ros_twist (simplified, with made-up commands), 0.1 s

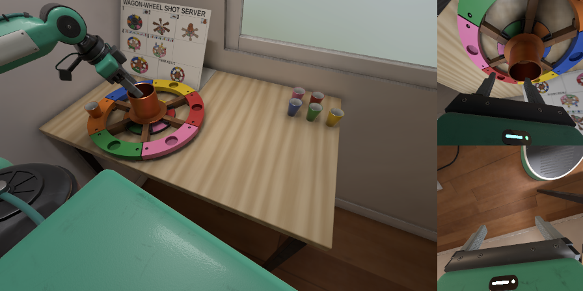R 337 -469 968, 0 0 -100, 0 100 0, 110. L 429 528 965, 39 -21 -90, 49 87 1, 64. Base. Head 32 50. Camera 117 40 1317, 54 33 -77, 52 -85 0

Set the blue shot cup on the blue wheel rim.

right_twist: {linear: {x: 0.000, y: 0.000, z: 0.000}, angular: {x: 0.00, y: 0.00, z: 0.00}}
right_gripper: {position: 0.110}
left_twist: {linear: {x: 0.125, y: -0.238, z: -0.026}, angular: {x: 0.11, y: 0.20, z: -0.08}}
left_gripper: {position: 0.064}
cmd_vel: {linear: {x: 0.000, y: 0.000}, angular: {z: 0.00}}
head: {pan: 0.00, tilt: 0.00}
